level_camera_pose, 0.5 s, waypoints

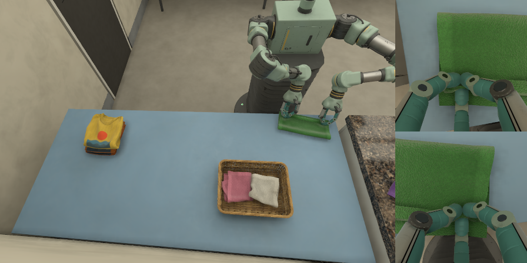R 431 1012 662, -12 88 -46, -76 22 61, 4, tips 0 -7 147, 9 6 147, -10 7 146. L 618 1012 607, -13 88 -46, -95 -25 -21, 1, tips 0 7 147, 6 -5 147, -11 -5 145. Base. Camera 1835, -6 87 49, 100 7 0
R608753416488588454424522561004t500500500i500500500m500500500 L655753402487588454405475479001t500500500i500500500m500500500 B500500500

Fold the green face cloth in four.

R608752416488588454424522561043t500533475i463478463m535479467 L655752402487588454405475479042t500468475i464522462m534519469
